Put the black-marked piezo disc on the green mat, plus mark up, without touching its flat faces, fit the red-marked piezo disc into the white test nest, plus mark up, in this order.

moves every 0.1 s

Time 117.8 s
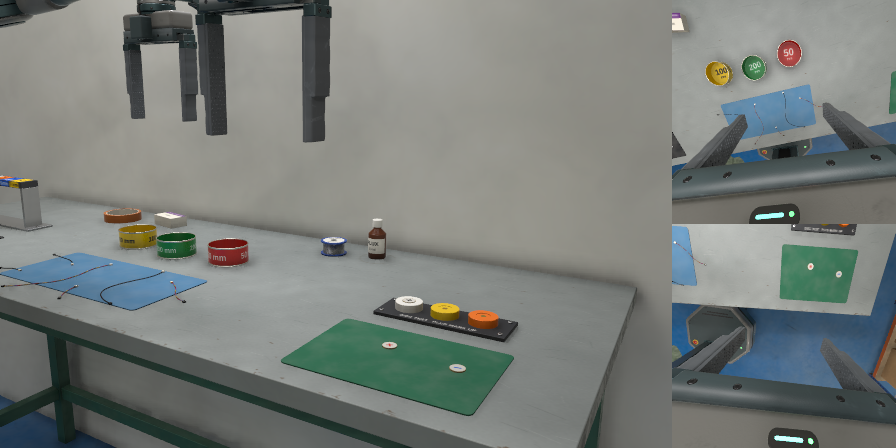C513 R478512418500600500581500441128e449432339 L423513525500600500581500441128e342459550

R498499500 L498499500
R498502500 L498502500
R498509500e502510502 L498509500e502511499
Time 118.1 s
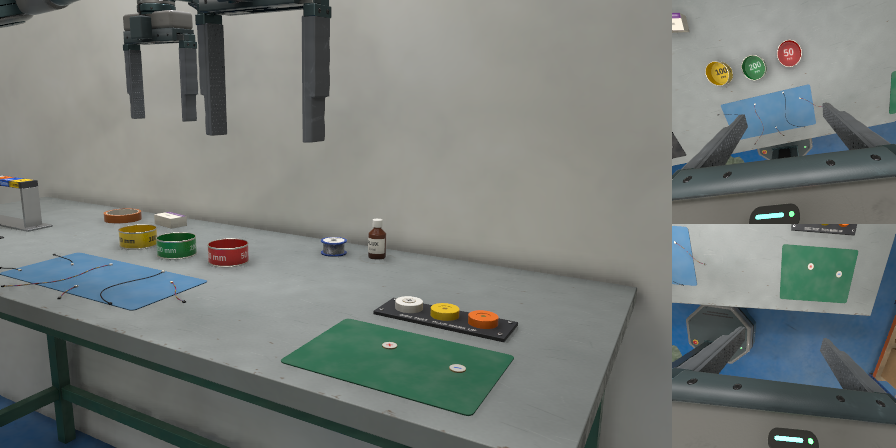C513 R478512418500600500581500441128e449432339 L423513525500600500581500441128e342459550

R499518499e502520502 L499518500e502520499
R499524499e502527501 L499525500e502527499
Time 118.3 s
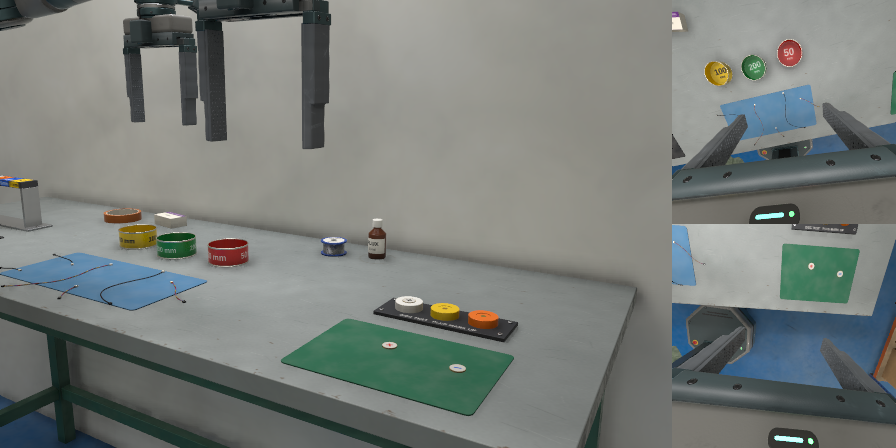C513 R478515418500600500581500441128e449434339 L423516525500600500581500441128e342461550

R499525499e501528501 L499525500e502527498
R499519500e501522502 L499520499e502522499
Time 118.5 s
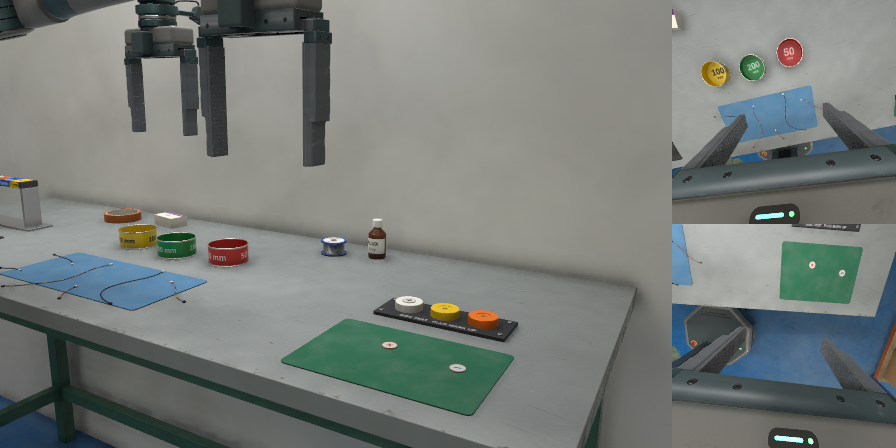C513 R478519418500600500581500441128e449439339 L423520525500600500581500441128e342465550

L498511499
R498503500
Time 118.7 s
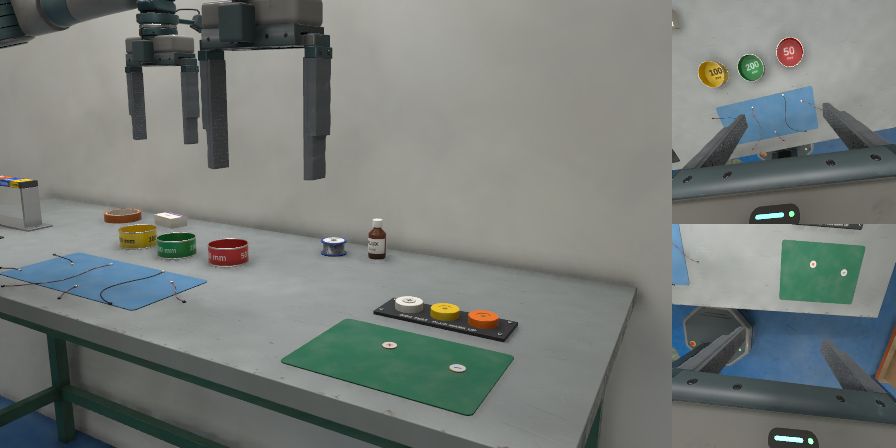C513 R479522418500600500581500441128e449441339 L423523525500600500581500441128e342468550

hold
hold
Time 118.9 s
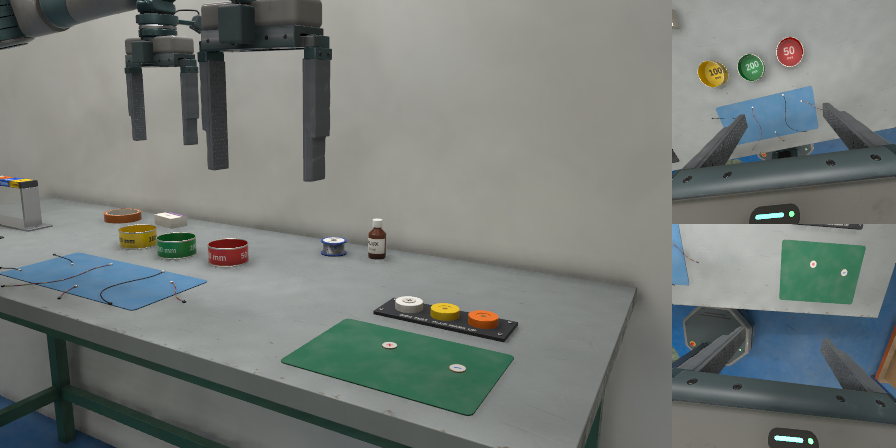C513 R478522418500600500581500441128e449441339 L423523525500600500581500441128e342468550

hold
R502502504500500500489
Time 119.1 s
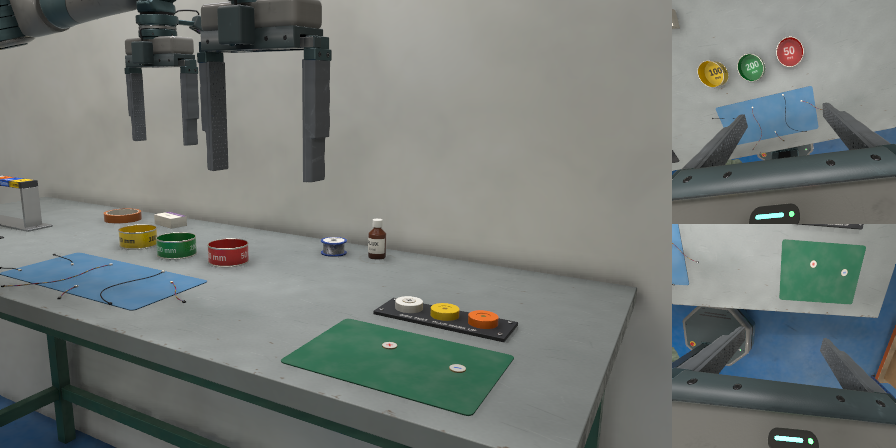C513 R478522418500600500581500441127e449442339 L423523525500600500581500441128e342468550

R507505509500500500477
R514509518
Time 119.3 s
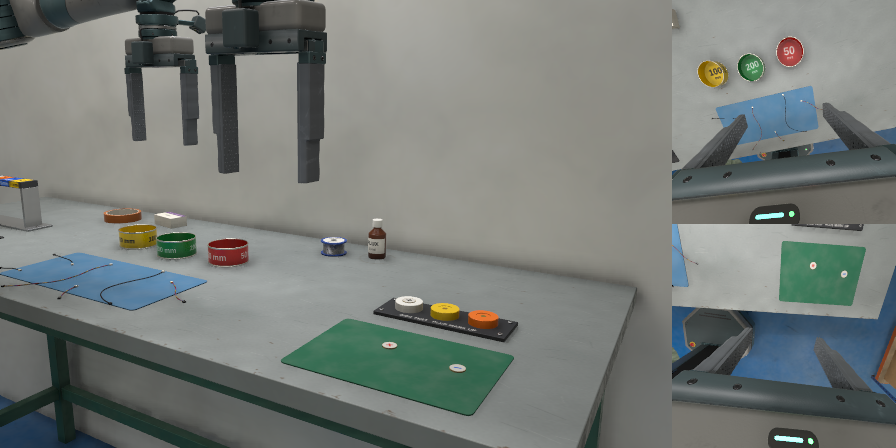C513 R480523419500600500581500441105e450442340 L423523525500600500581500441128e342469550

R521514527500500499489
R529520536
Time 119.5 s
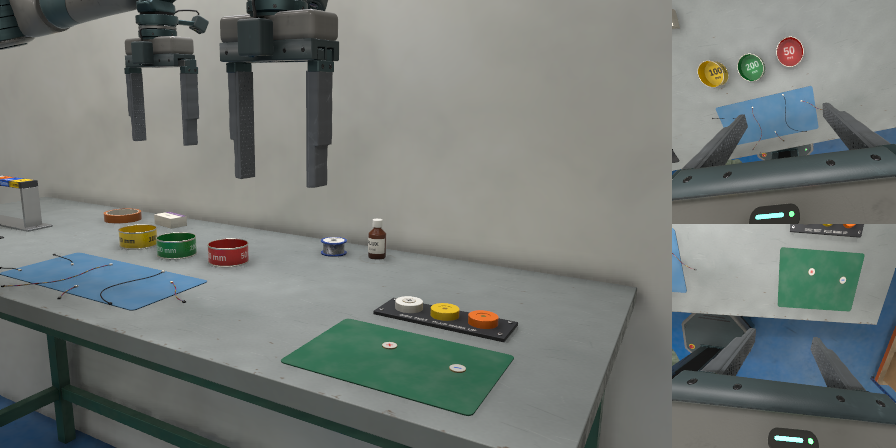C513 R483525424500600499581500441094e453442344 L423523525500600500581500441128e342469550

R534524542501500499489
R537526546
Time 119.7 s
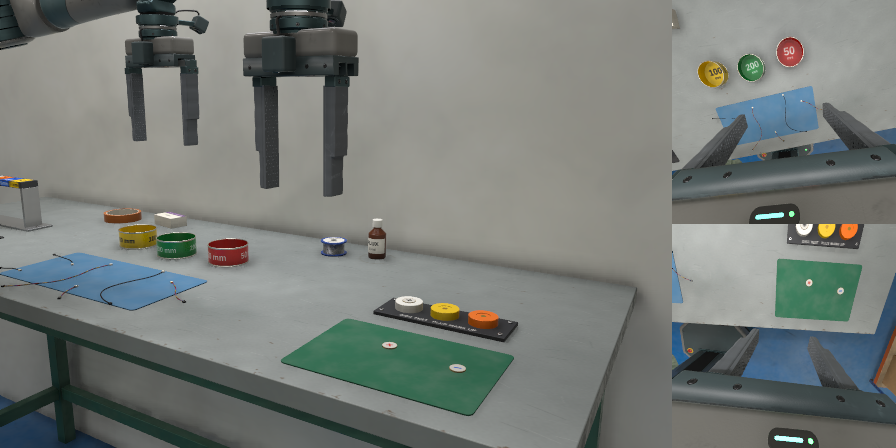C513 R489529430500600499581500441083e457442351 L423523525500600500581500441128e342468550

R538528547501500500489
R539529548
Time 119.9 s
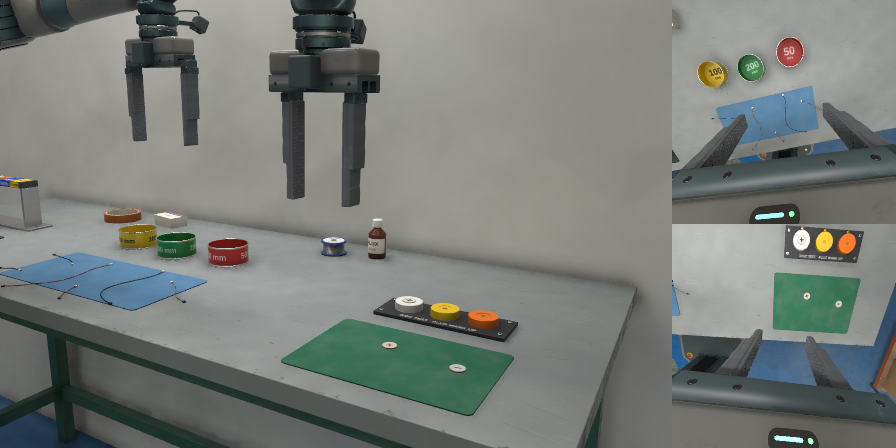C513 R496534438499600499581500441072e462442360 L423523525500600500581500441128e342468550

R539530548501500499488
R538531548
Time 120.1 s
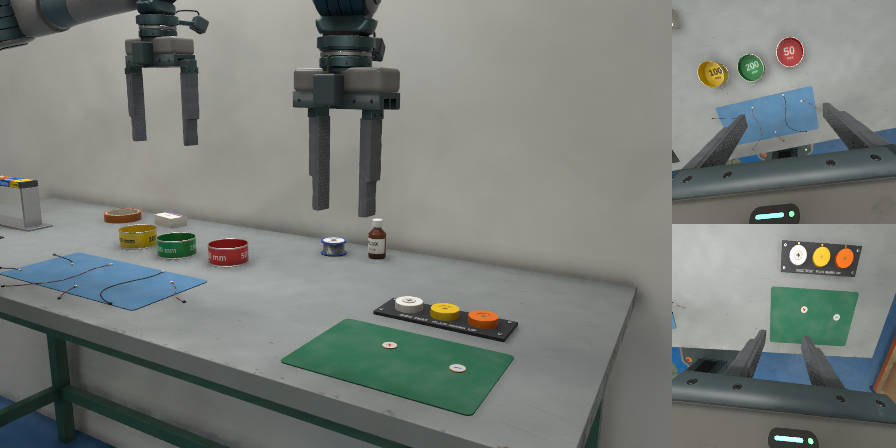C513 R502539445499600499581500441060e466443371 L423523525500600500581500441128e342468550

R538532547502500498489
R537534546
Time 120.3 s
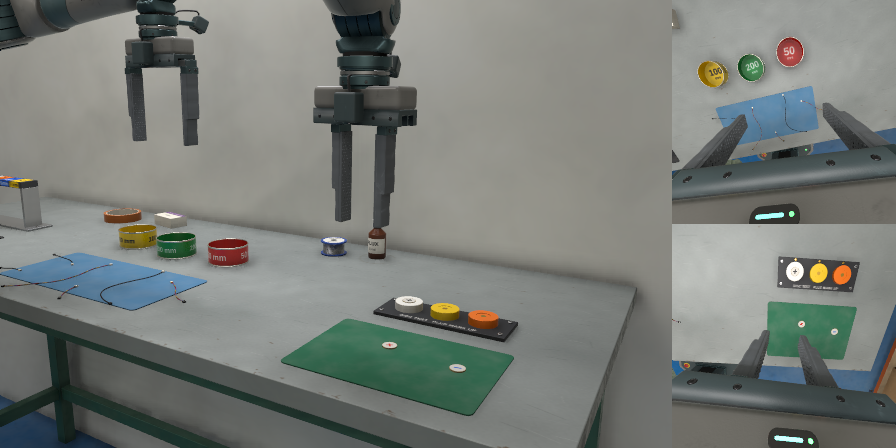C513 R508544452499600499581500441049e469445381 L423523525500600500581500441128e342468550

R536536545501500499489
R535539543501500499500
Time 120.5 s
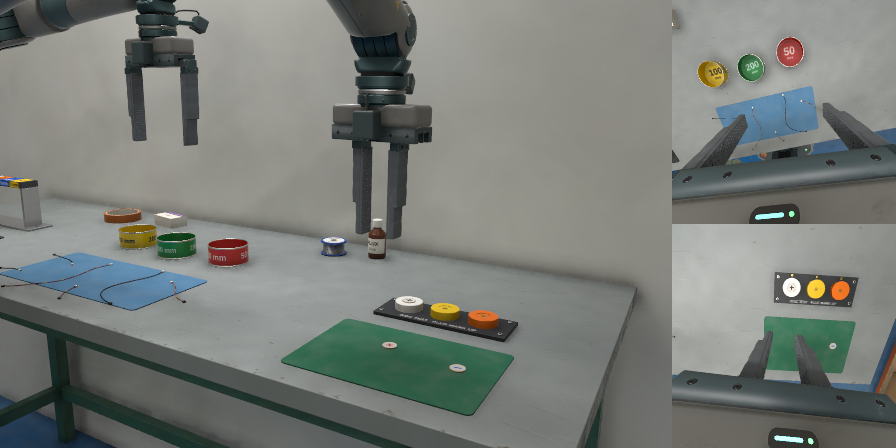C513 R514550459499600499581500441038e472449390 L423523525500600500581500441128e342468550

R533541541
R528542536
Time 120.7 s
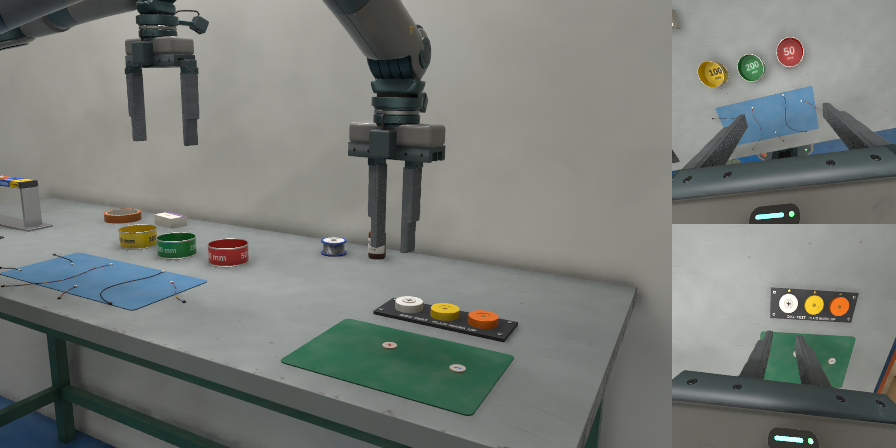C513 R520557466499600499581500441038e475454400 L423523525500600500581500441128e342468550

R523541529
R516538521
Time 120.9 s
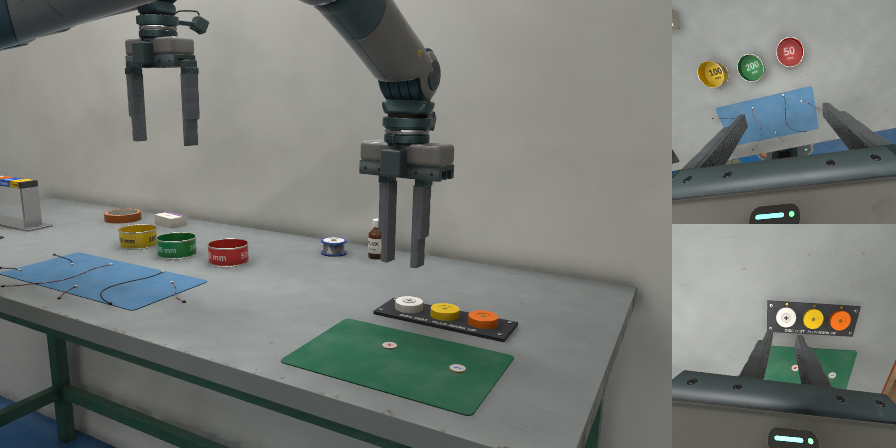C513 R524564470499600499581500441038e476459407 L423523525500600500581500441128e342468550

R511534515
R506527508
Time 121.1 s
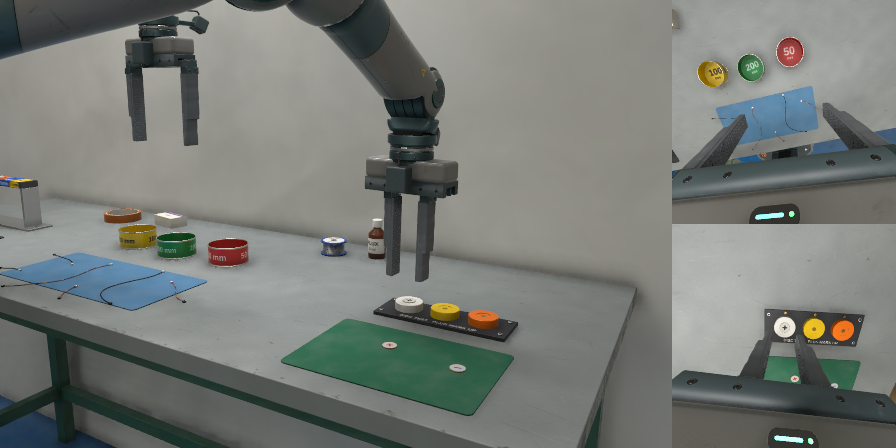C513 R525570472499600499581500441038e477464412 L423523525500600500581500441128e342468550

R503519505
R500511502
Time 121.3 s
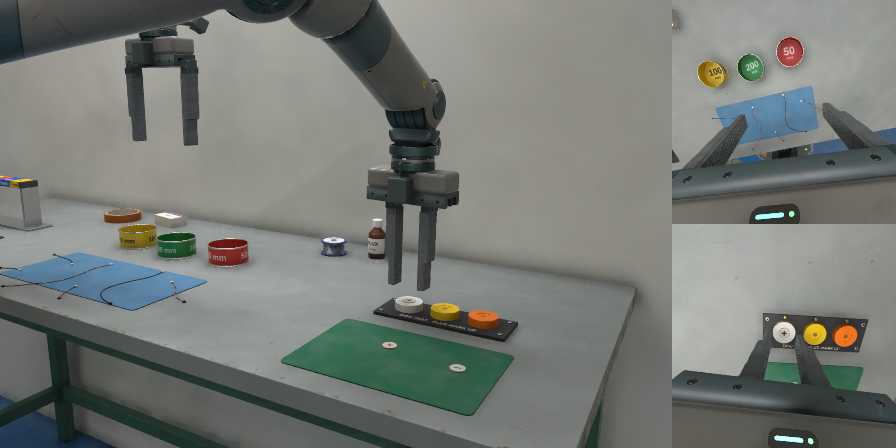C513 R526573473500600500581500441038e478467413 L423523525500600500581500441128e342468550

hold
hold
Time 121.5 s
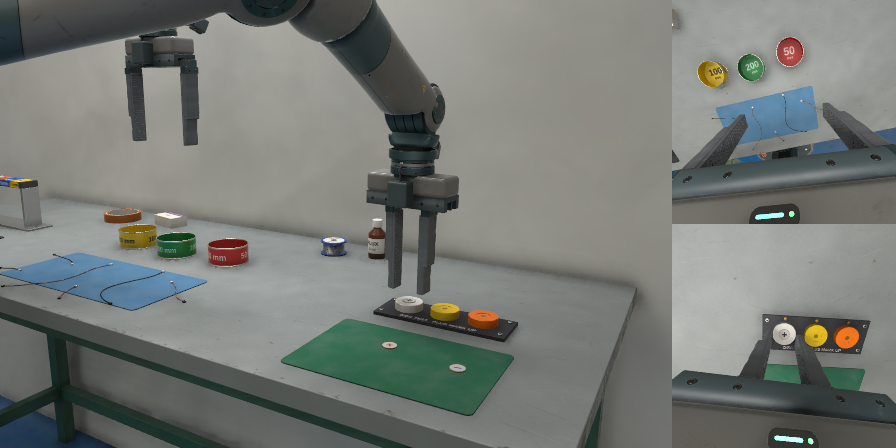C513 R526574473500600500581500441038e478467414 L423523525500600500581500441128e342468550

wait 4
R498497499
R498496499e499500505
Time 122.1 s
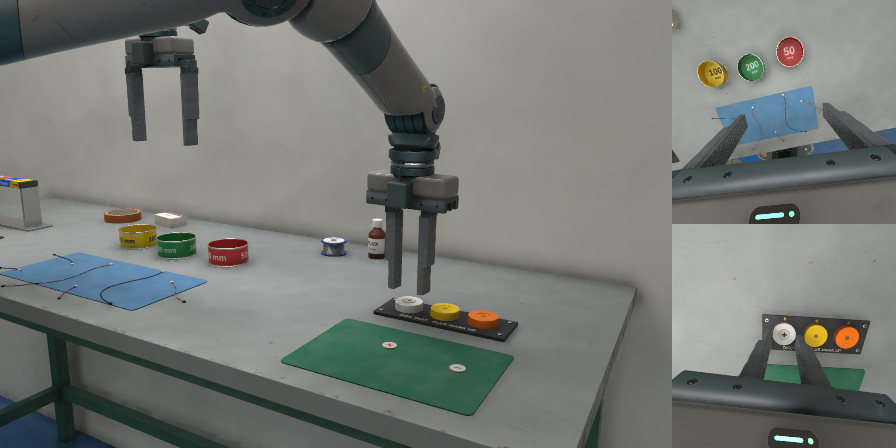C513 R526574473500600500581500441038e478467414 L423523525500600500581500441128e342468550

Re499500506
hold
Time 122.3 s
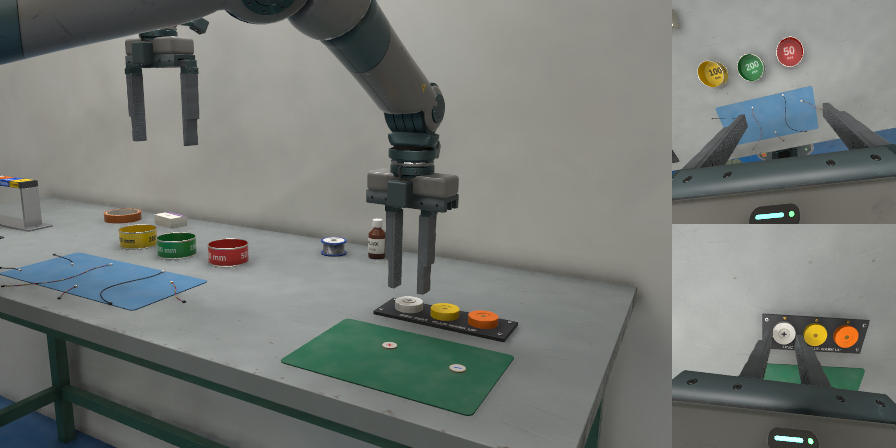C513 R526574473500600500581500441038e477467414 L423523525500600500581500441128e342468550

hold
hold
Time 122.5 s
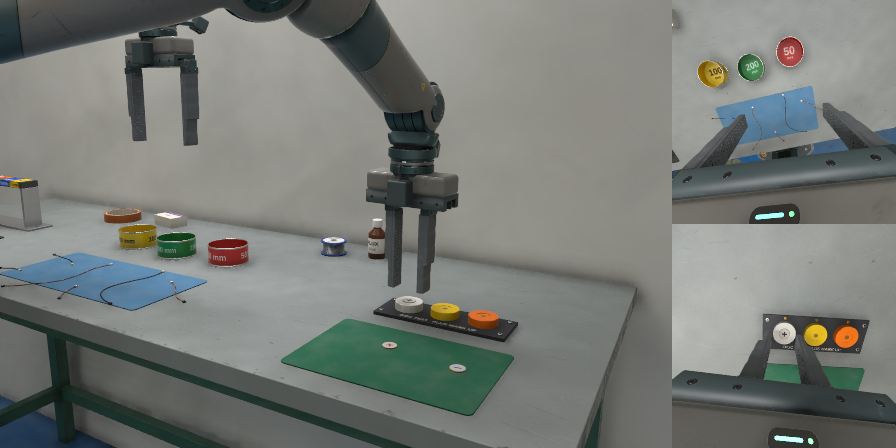C513 R526573473500600500581500441038e477466414 L423523525500600500581500441128e342468550

R498503500500500499494
R498507501500500499490
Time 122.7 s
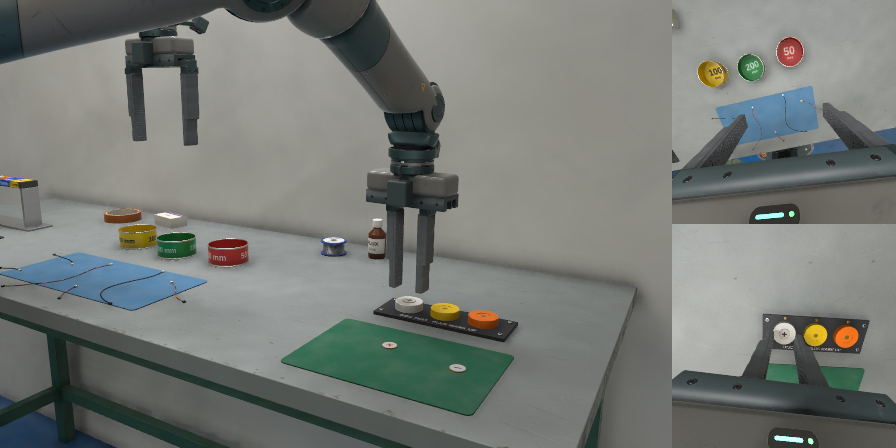C513 R526574473500600500581500441032e477466414 L423523525500600500581500441128e342468550

R498511501e500507512
R498511501e498504514
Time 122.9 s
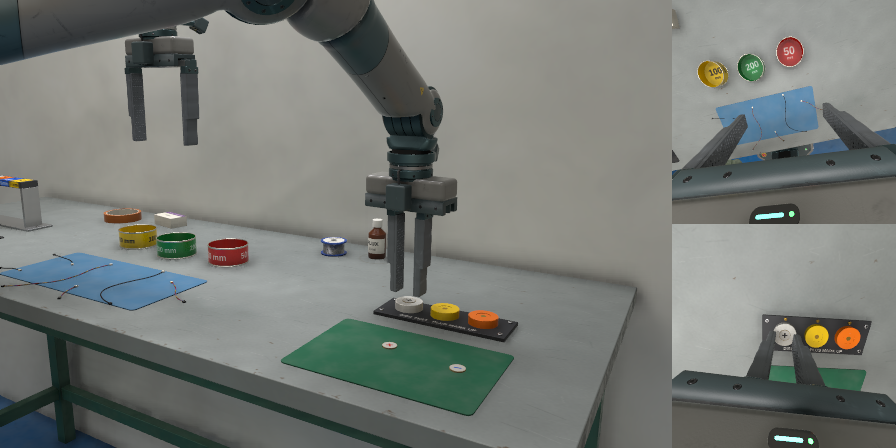C513 R526576473501600500581499441028e477467415 L423523525500600500581500441128e342468550

R499508501e498503515
R499505501e498503513
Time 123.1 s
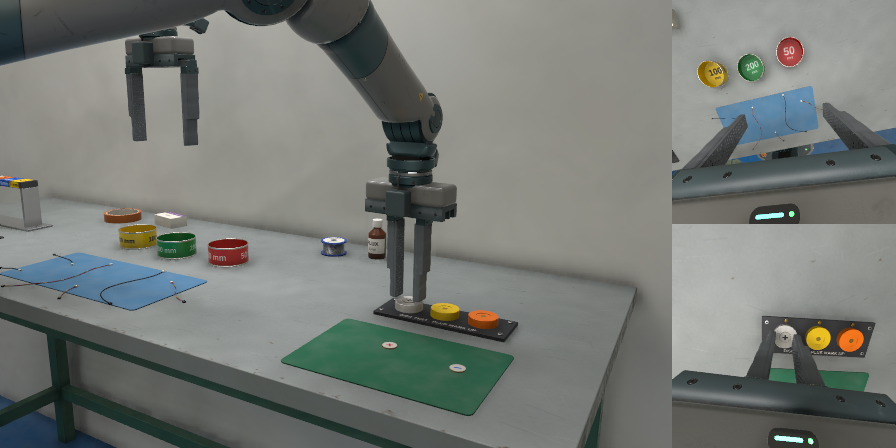C513 R526578474501600500581499441028e477467417 L423523525500600500581500441128e342468550

R499503500
hold
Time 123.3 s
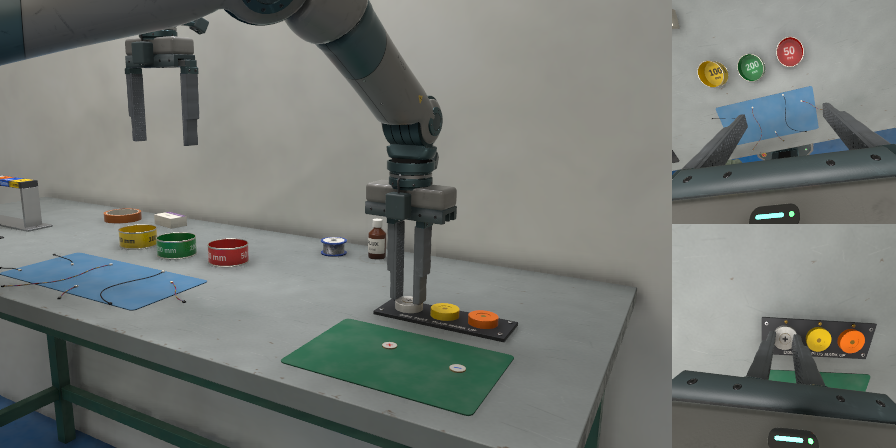C513 R526578474501600500581499441028e477467418 L423523525500600500581500441128e342468550

hold
R498500500
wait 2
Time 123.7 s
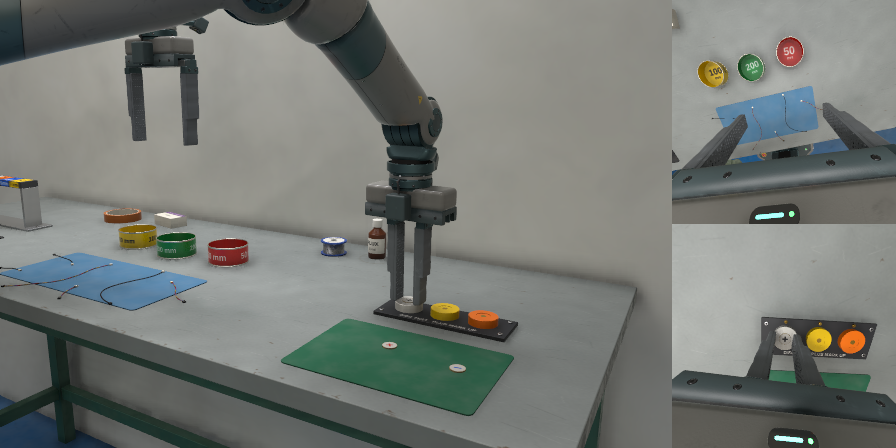C513 R526578474501600500581499441028e477467418 L423523525500600500581500441128e342468550

R498500500499500500497
hold
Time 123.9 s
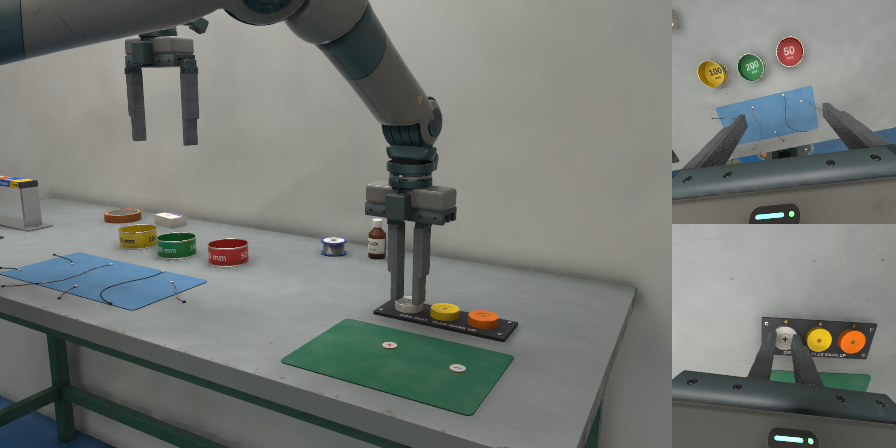C513 R526578474501600500581499441025e477467418 L423523525500600500581500441128e342468550

R499500499500500499497
hold
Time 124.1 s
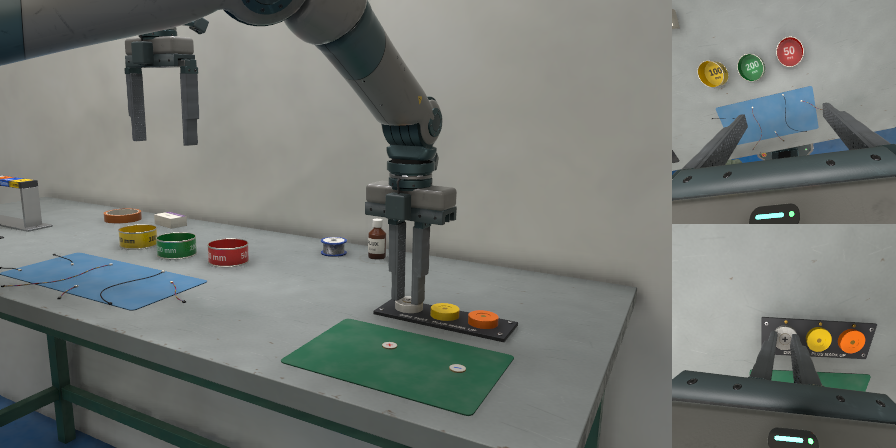C513 R526578474501600499581499441023e477467419 L423523525500600500581500441128e342469550

R499500499500500500497
R498500500500500500500
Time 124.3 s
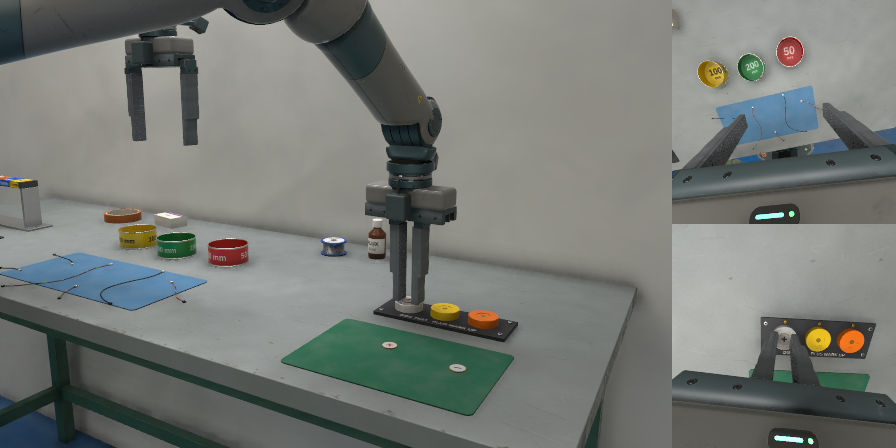C513 R526578474501600500581499441021e477467418 L423523525500600500581500441128e342469550

R498500500500500500497
hold
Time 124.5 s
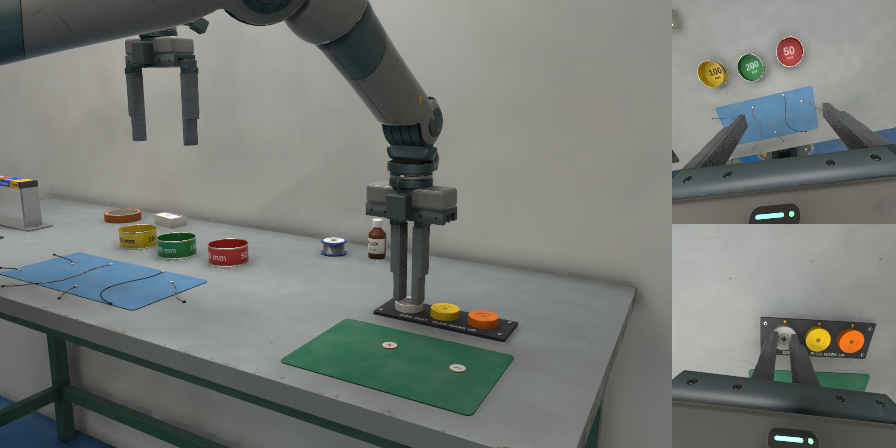C513 R526578474501600500581499441020e477467418 L423523525500600500581500441128e342469550

hold
hold
R498500500500500500493
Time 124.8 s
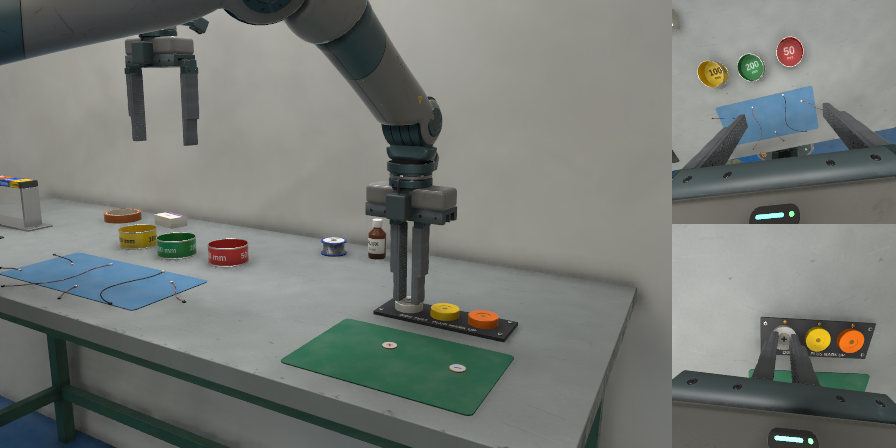C513 R526578474501600500581499441020e477467418 L423523525500600500581500441128e342469550

R498500499
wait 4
R498498499
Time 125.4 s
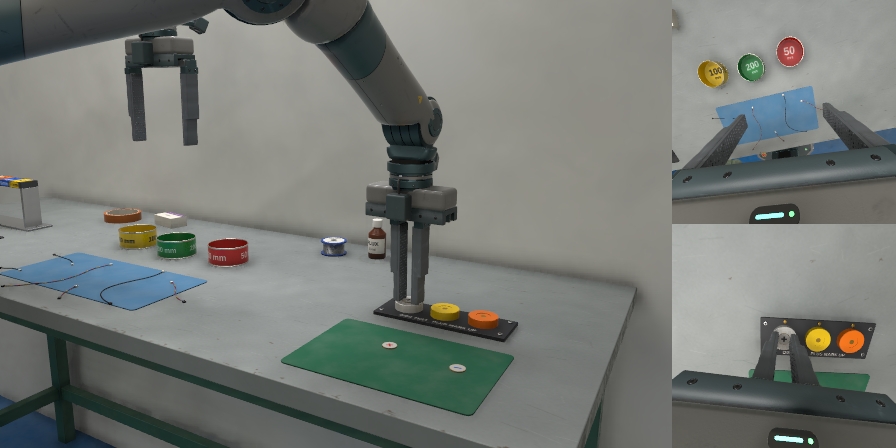C513 R526578474501600500581499441019e477467418 L423523525500600500581500441128e342469550

R498495499
R495490495
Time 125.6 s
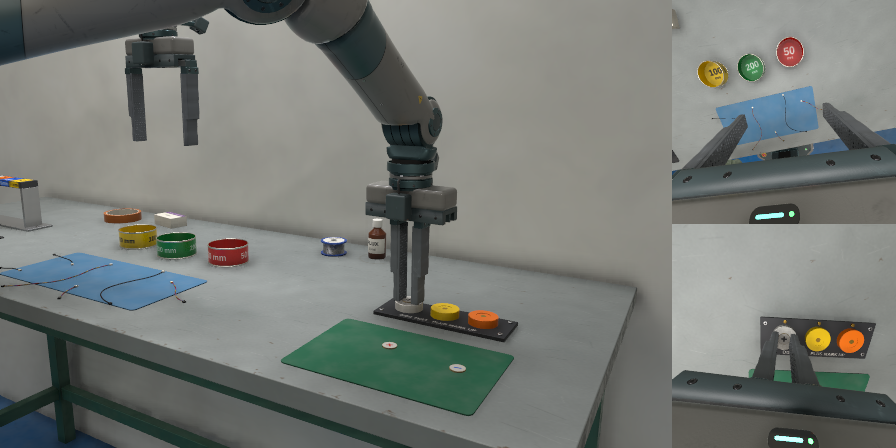C513 R526578473501600500581499441019e477467418 L423523525500600500581500441128e342469550

R491484491
R483484482
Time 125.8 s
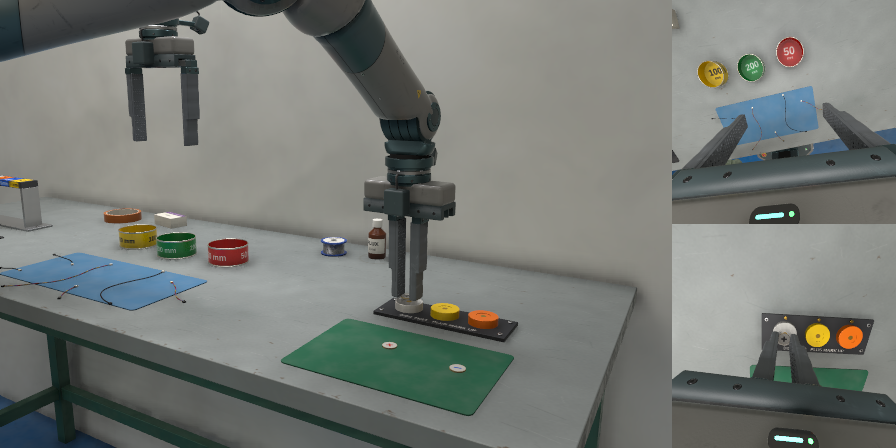C513 R525576472501600500581499441019e476465416 L423523525500600500581500441128e342468550

R476487473500500501500e498479474
R470494465e497478468
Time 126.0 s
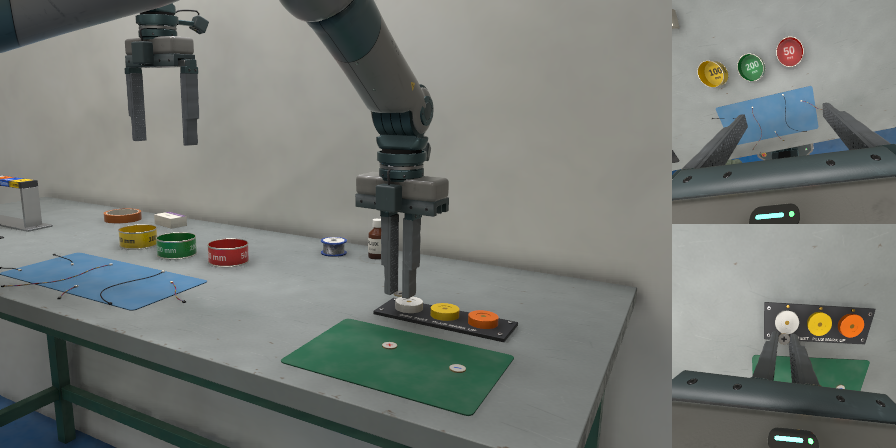C513 R521574468501600500581499441019e476461412 L423523525500600500581500441128e342468550

R466500461
R467506462500500501500
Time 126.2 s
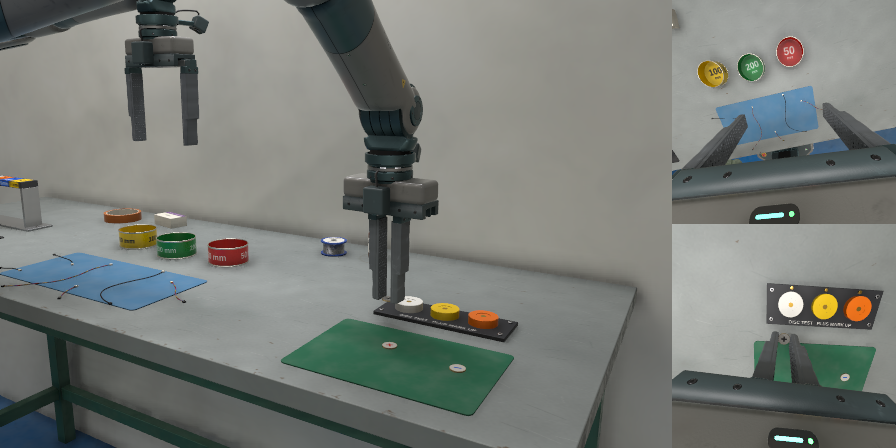C513 R516574462501600500581499441019e475457406 L423523525500600500581500441128e342468550

R470509467
R476513473
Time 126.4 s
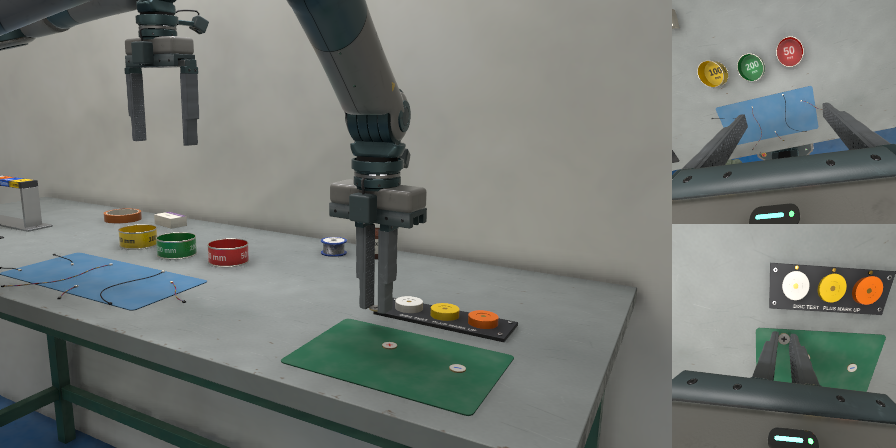C513 R511576456501600500581500441019e475455401 L423523525500600500581500441128e342468550

R481515480
R487515487
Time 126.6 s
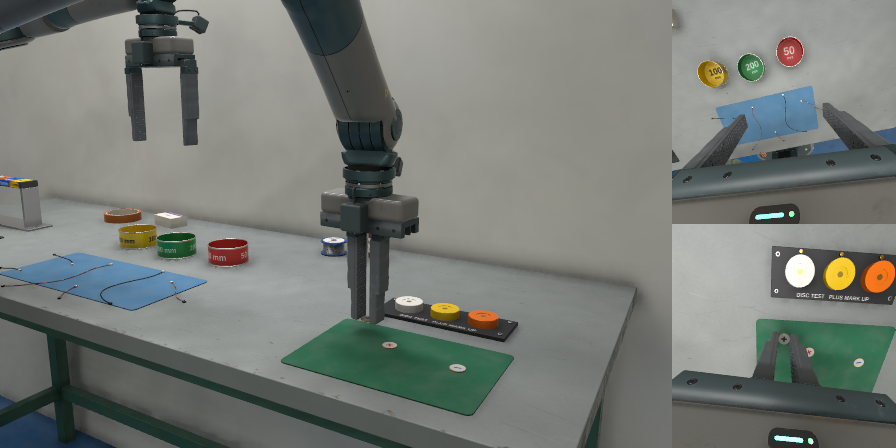C513 R509579453500600500581500441019e475454399 L423523525500600500581500441128e342468550

R492513493
R496510496
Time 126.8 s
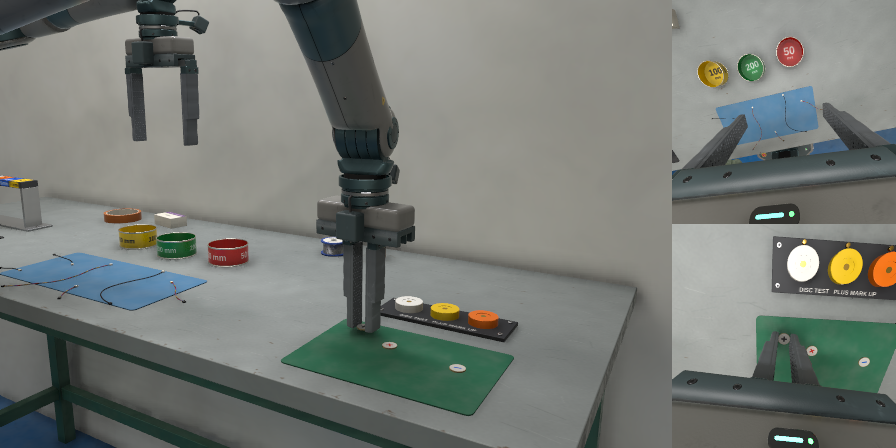C513 R508581452500600500581500441019e475455398 L423523525500600500581500441128e342468550

R498507498
hold
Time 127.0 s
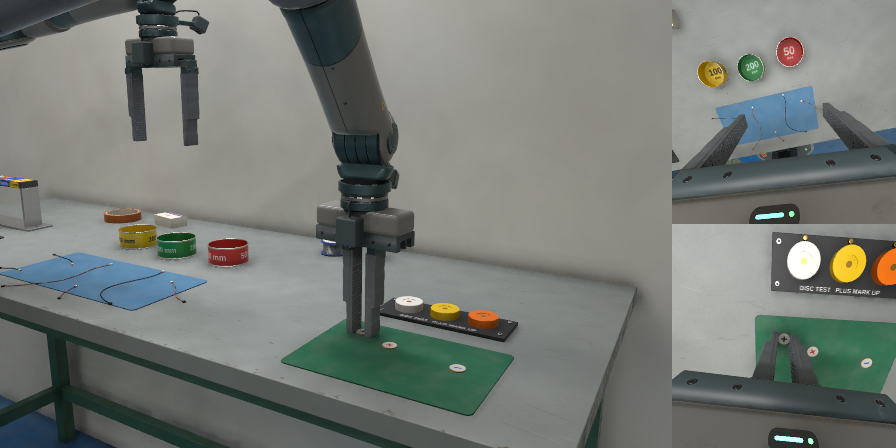C513 R508582452500600500581500441019e475456398 L423523525500600500581500441128e342468550

hold
hold
hold
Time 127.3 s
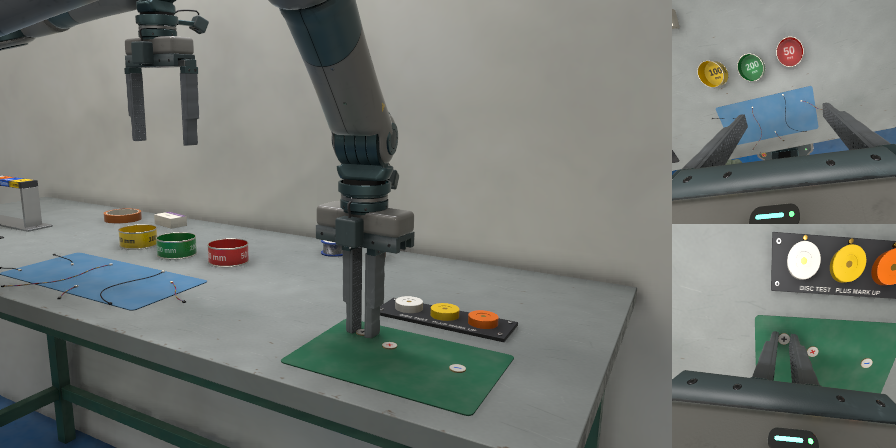C513 R508582452500600500581500441019e475456398 L423523525500600500581500441128e342468550

R498500500500500500510
R498500500500500500509
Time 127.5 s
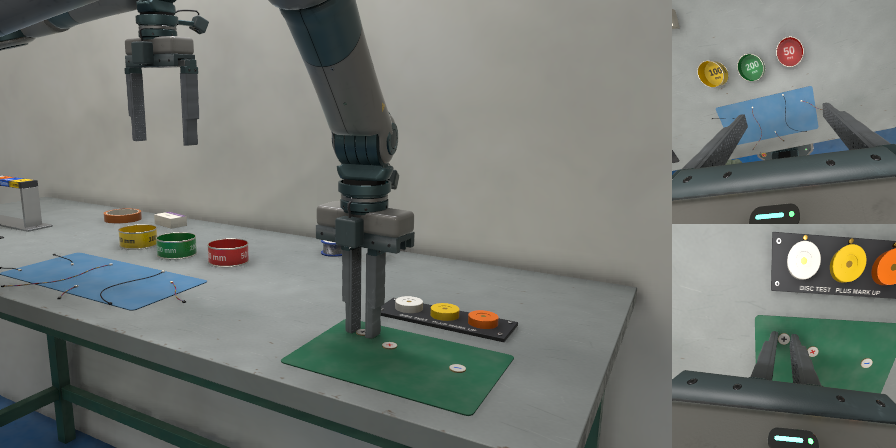C513 R508582452500600500581500441030e475456398 L423523525500600500581500441128e342468550

hold
hold
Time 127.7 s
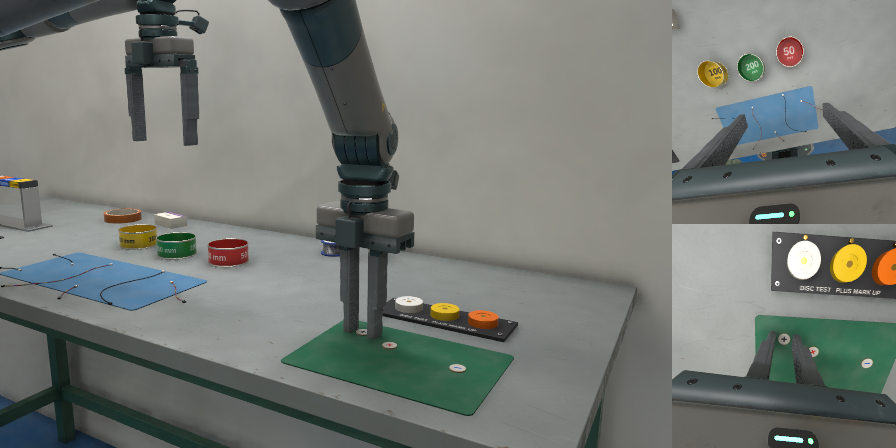C513 R508582452500600500581500441028e475456398 L423523525500600500581500441128e342468550

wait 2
R499496500
R499493499
R502488496
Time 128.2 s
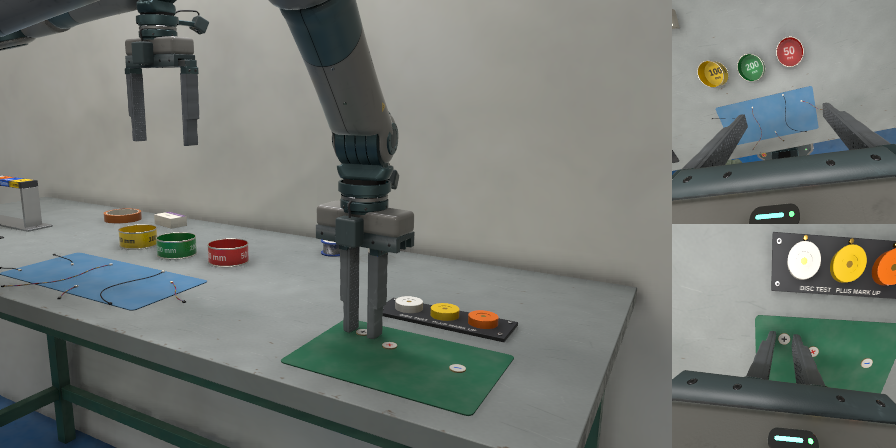C513 R508582452500600500581500441028e475456398 L423523525500600500581500441128e342469550

R505485491
R511486483e499498485
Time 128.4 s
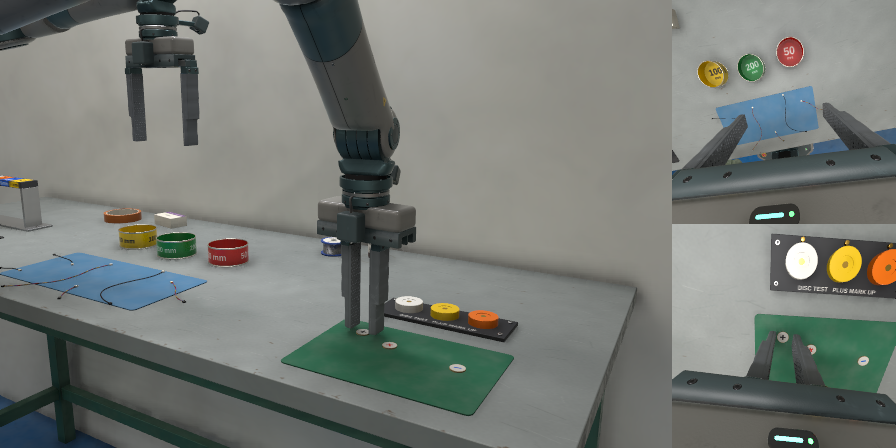C513 R508580451500600500581500441028e475455396 L423523525500600500581500441128e342468550

R516490477e501503483
R518496476e502507483
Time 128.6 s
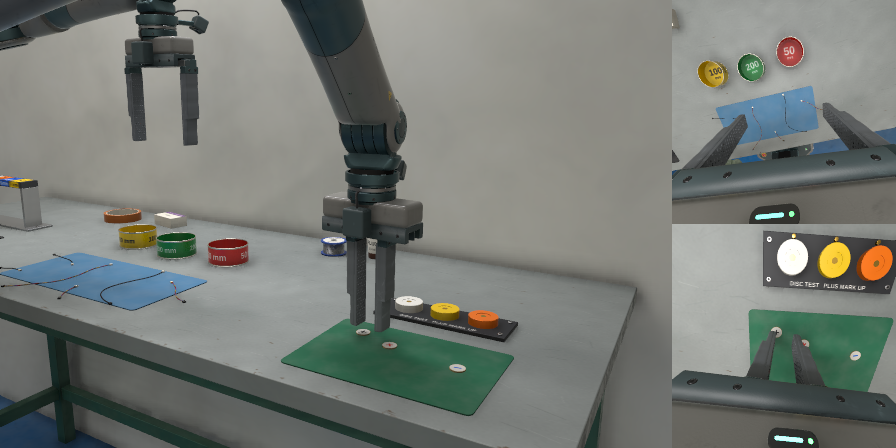C513 R511578448500600500581500441028e475455393 L423523525500600500581500441128e342468550

R516500478e503510486
R511504483e503510491
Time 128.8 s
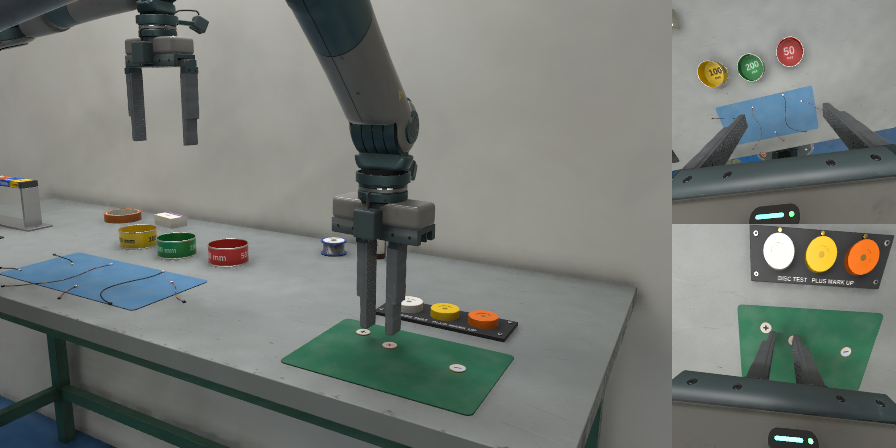C513 R514578444500600500581500441028e475456390 L423523525500600500581500441128e342468550

R508505488e503509497
hold
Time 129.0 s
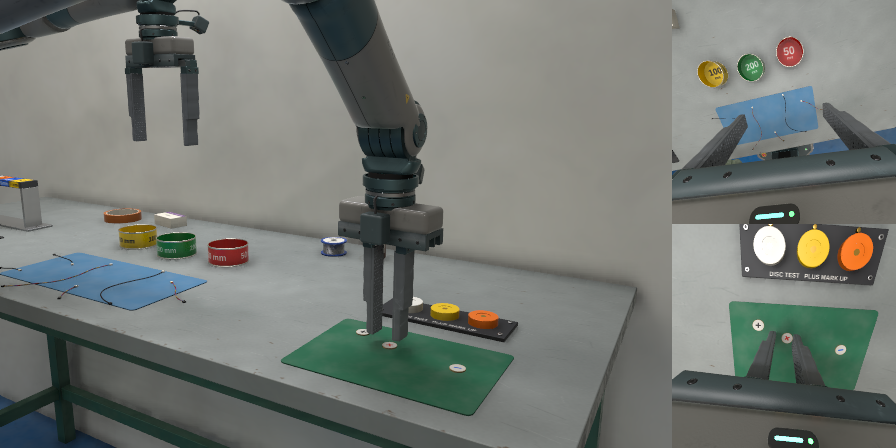C513 R515579442500600500581500441028e475457389 L423523525500600500581500441128e342468550

hold
hold
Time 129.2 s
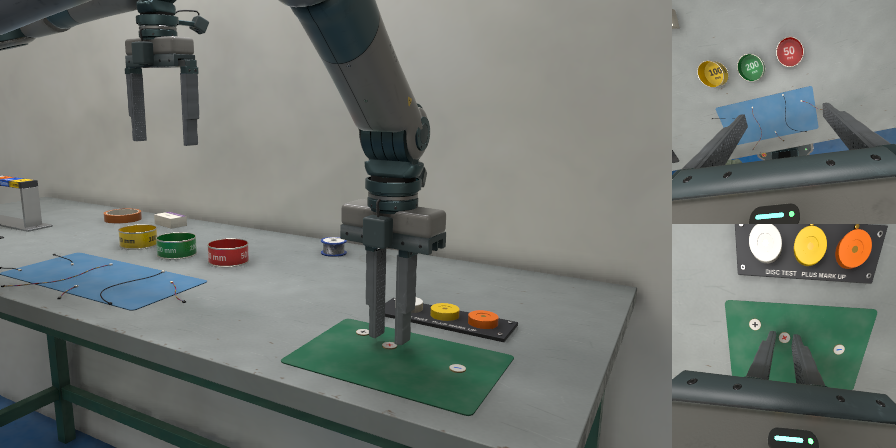C513 R516580441500600500581500441028e476457389 L423523525500600500581500441128e342468550

hold
R499502499
R499504499
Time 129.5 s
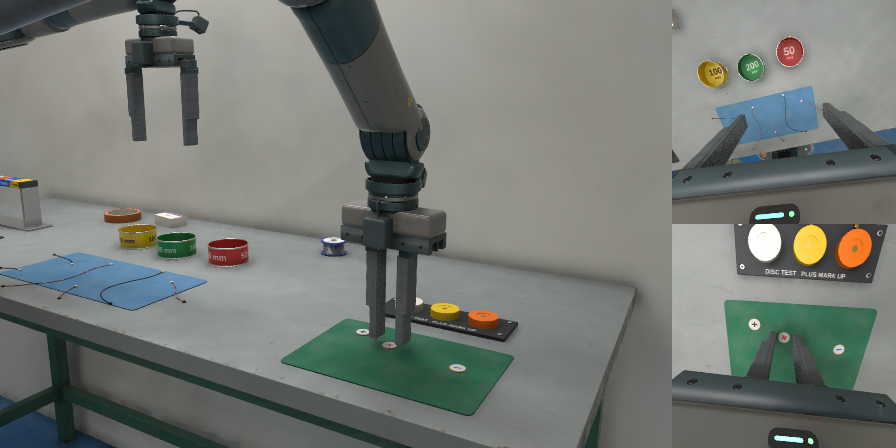C513 R516580441500600500581500441028e476458389 L423523525500600500581500441128e342468550

R499506499
R499505499
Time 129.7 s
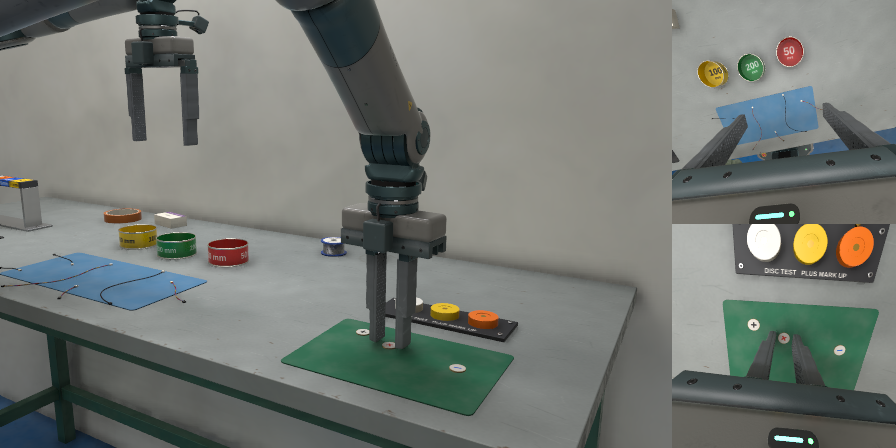C513 R516581441500600500581500441028e476458389 L423523525500600500581500441128e342468550

R498504499
hold
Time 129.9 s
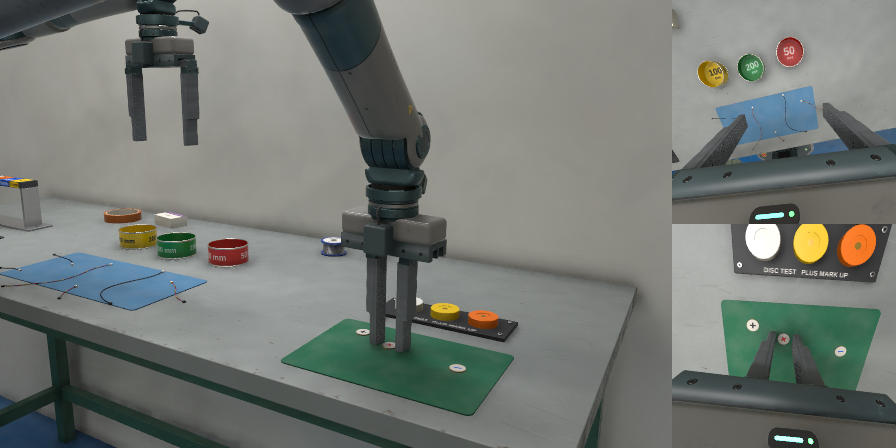C513 R516582441500600500581500441028e476459389 L423523525500600500581500441128e342468550

R498501500
hold
hold
